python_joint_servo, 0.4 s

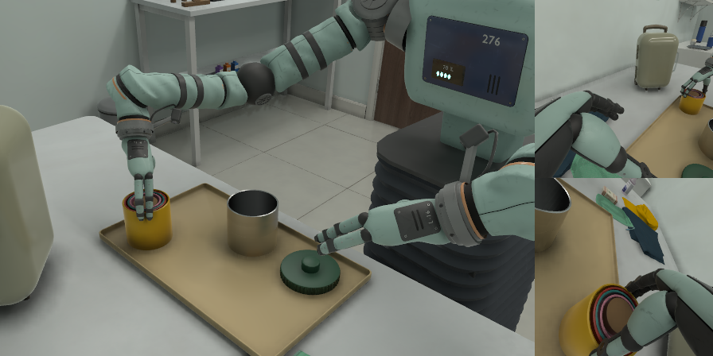R joints 53 37 -6 60 97 -99 -26, 623 -295 86, 0 -1 -100, 50 86 -1, 78, tips 13 -6 104, 18 85 105, 3 84 105. L joints 47 27 2 93 101 -104 57, 563 135 227, -24 -67 -71, -94 34 0, 81, tips 13 10 103, 18 -89 104, 3 -90 105. Torso joints 210. Base. Camera 973 423 573, -58 -65 -49, -75 66 3
right.servo_j([0.917, 0.640, -0.107, 1.049, 1.689, -1.731, -0.450])
right.gripper.move(0.078)
right.move_thumb(0.013, -0.006, 0.104)
right.move_index(0.018, 0.085, 0.105)
right.move_middle(0.003, 0.084, 0.105)
left.servo_j([0.824, 0.466, 0.043, 1.631, 1.766, -1.823, 0.992])
left.gripper.move(0.081)
left.move_thumb(0.013, 0.010, 0.103)
left.move_index(0.018, -0.089, 0.104)
left.move_middle(0.003, -0.090, 0.105)
torso.move(0.210)
base.move(0.000, 0.000, 0.000)

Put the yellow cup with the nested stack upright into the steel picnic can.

right.servo_j([0.945, 0.657, -0.112, 1.055, 1.743, -1.794, -0.435])
right.gripper.move(0.063)
right.move_thumb(0.014, 0.038, 0.103)
right.move_index(0.017, 0.057, 0.107)
right.move_middle(0.003, 0.061, 0.103)
left.servo_j([0.823, 0.467, 0.043, 1.634, 1.767, -1.823, 0.994])
